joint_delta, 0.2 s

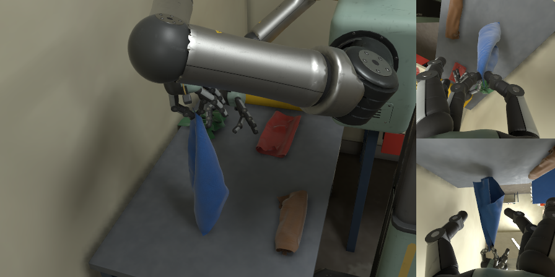R joints 67 61 -104 104 -18 29 -46, 457 -103 191, 1 89 -46, -100 1 -1, 69, tips 0 -44 145, 23 102 129, 0 43 147, -23 102 129. L joints 117 35 -107 116 -70 26 18, 455 103 376, -8 -17 -98, 90 42 -15, 0, tips 0 5 144, 23 -78 145, 0 -7 148, -23 -78 145. Torso joints 871. Base. Camera 60 932 998, 32 -73 -61, -94 -35 -7

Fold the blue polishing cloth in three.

R500500500500500500500501t500500500i500500500m500500500r500500500 L500500500500500500500501t500481490i500500500m500533480r500500500 B500500500
